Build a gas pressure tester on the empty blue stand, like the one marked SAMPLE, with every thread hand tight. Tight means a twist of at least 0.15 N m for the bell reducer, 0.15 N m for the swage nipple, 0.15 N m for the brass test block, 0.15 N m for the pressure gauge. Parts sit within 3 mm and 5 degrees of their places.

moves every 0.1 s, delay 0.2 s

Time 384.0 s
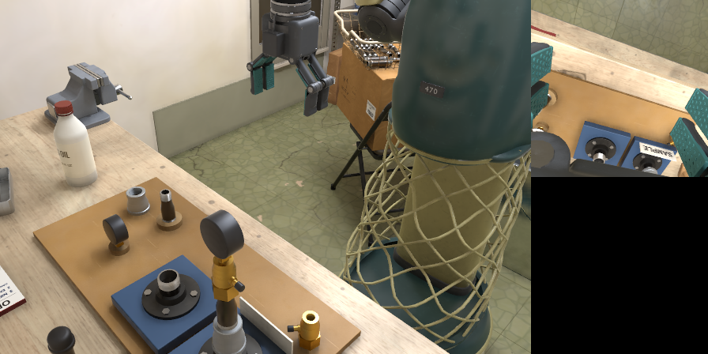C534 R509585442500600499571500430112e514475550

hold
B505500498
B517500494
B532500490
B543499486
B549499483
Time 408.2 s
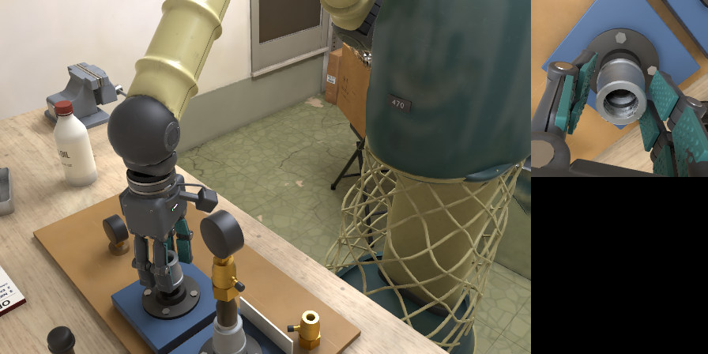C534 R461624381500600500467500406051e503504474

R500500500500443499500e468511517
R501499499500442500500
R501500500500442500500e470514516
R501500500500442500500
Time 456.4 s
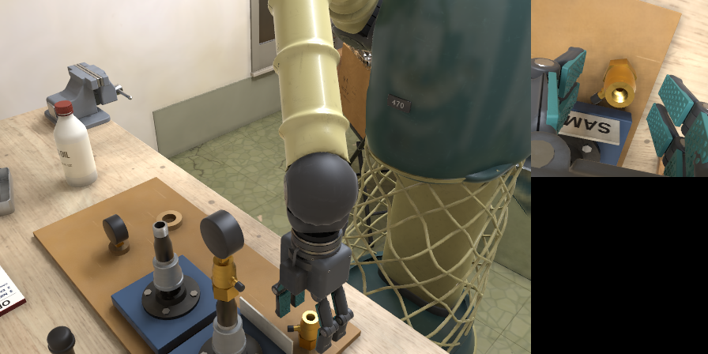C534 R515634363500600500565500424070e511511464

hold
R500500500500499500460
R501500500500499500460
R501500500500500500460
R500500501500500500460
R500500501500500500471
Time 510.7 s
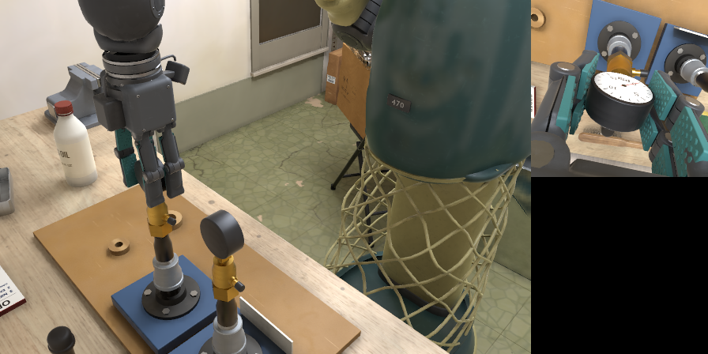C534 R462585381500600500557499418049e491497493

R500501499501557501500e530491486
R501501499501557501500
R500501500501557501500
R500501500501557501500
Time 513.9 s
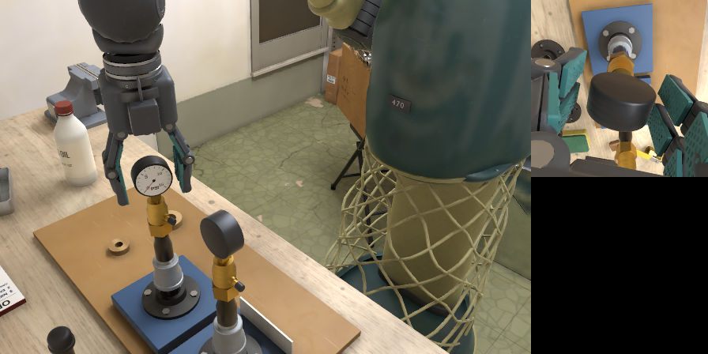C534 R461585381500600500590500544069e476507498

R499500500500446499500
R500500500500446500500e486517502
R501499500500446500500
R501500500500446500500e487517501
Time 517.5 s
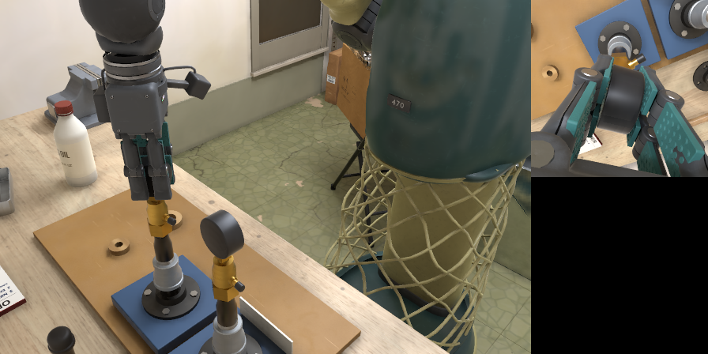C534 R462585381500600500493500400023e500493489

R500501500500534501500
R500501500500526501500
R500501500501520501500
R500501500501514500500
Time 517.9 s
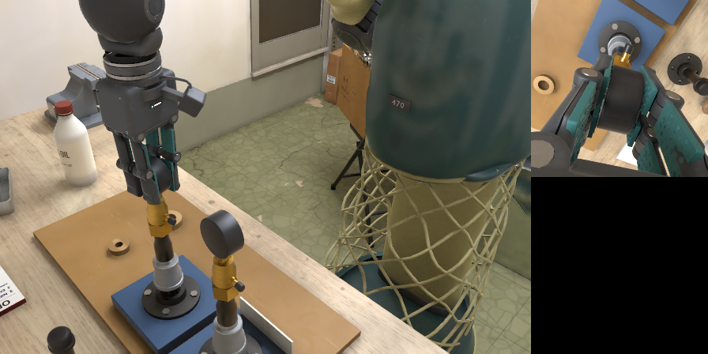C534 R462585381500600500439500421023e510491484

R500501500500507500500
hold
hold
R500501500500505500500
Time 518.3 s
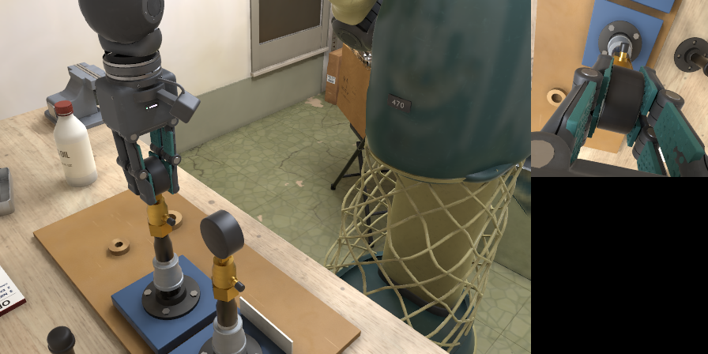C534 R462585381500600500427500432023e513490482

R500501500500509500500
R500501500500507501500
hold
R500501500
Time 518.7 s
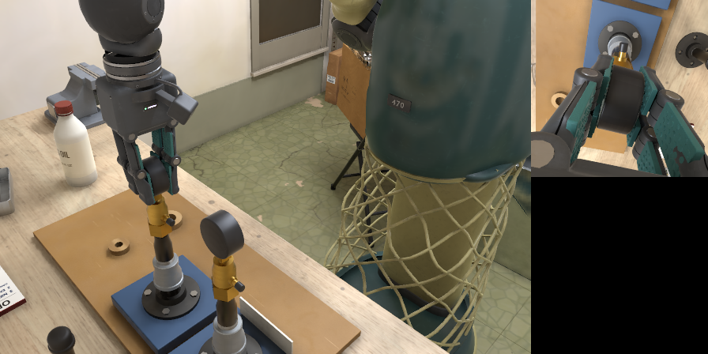C534 R462585381500600500423500436023e514490482

hold
R500500500500500500500
hold
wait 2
R500500500500500500540
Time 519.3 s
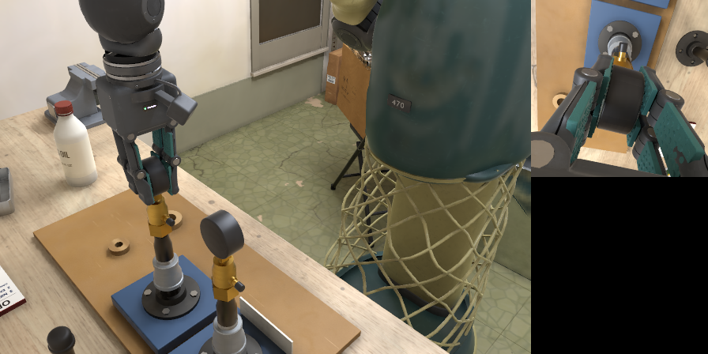C534 R462585381500600500421500438023e515490482

R500500500500500500540
R500500500500500500540
R500500500500500500540
R501499500500500500521
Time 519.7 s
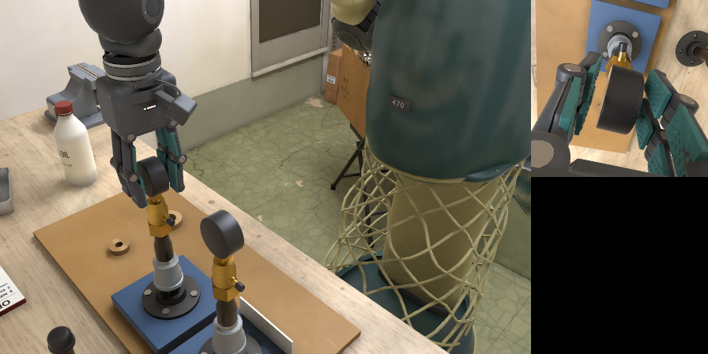C534 R462585381500600500422500438055e515490482

hold
R500499500
R500491500
R500480500501501500500
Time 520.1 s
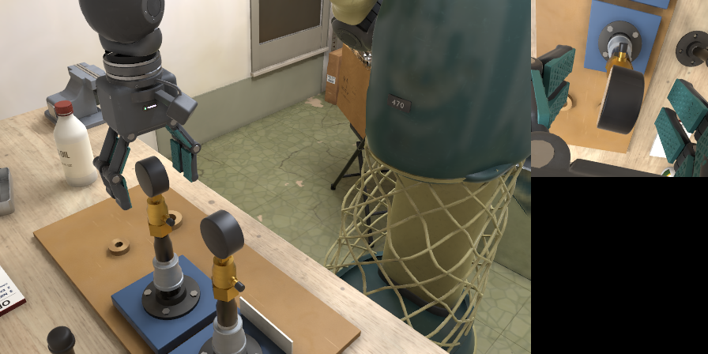C534 R462585381500600500422500438085e515490482

R501466500
R501458500
R505458504
R510464510
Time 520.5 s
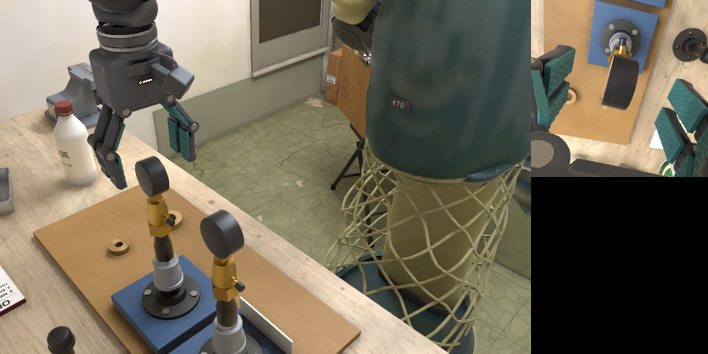C534 R462574380500600500421500439085e516488483

R514472514e510483518
R514480515
R510488511500500500500
R506493506
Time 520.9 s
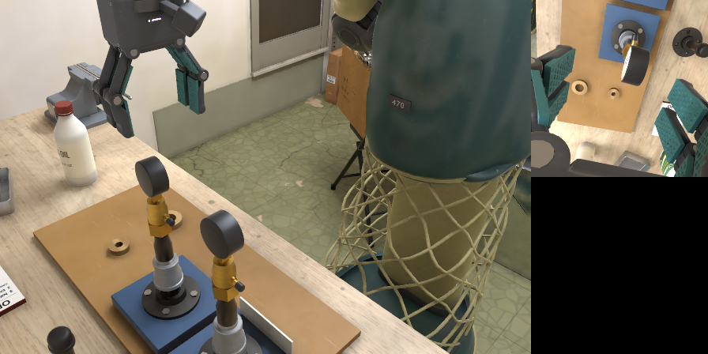C534 R466561384500600500421500439085e521482488

R504497502
hold
R500500500
hold
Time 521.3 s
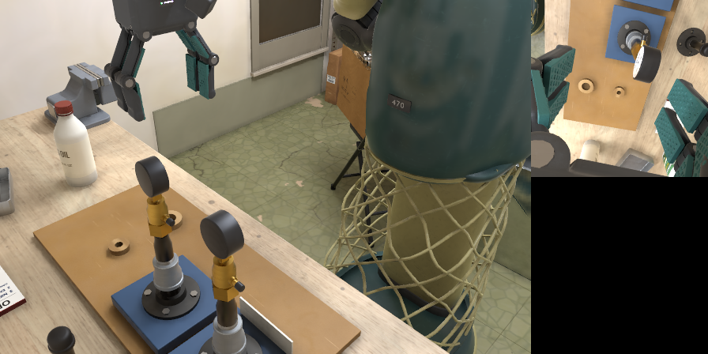C534 R469557387500600500421500439085e524479492

hold
hold
hold
hold
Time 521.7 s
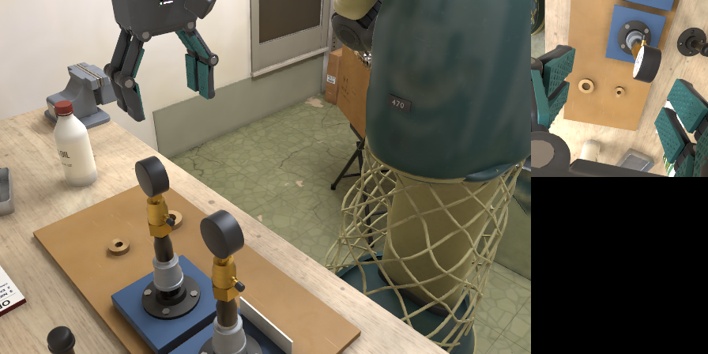C534 R469557388500600500421500439085e523479492

hold
hold
hold
hold
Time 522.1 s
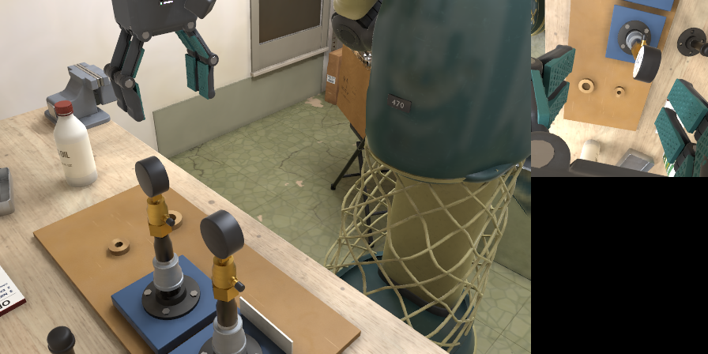C534 R469557388500600500421500439085e523479492

done
